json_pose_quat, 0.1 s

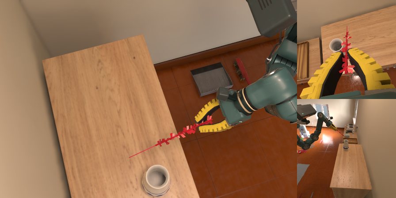R 442 212 394, 72 1 -69, 1 -100 0, 5. Camera 662 421 1271, -11 -34 -93, -96 29 1
{"arm": {"position": [0.442, 0.212, 0.394], "rotation": [0.002, -0.920, -0.005, -0.391], "gripper": 0.005}}

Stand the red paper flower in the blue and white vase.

{"arm": {"position": [0.421, 0.257, 0.409], "rotation": [-0.008, -0.932, 0.020, -0.361], "gripper": 0.000}}
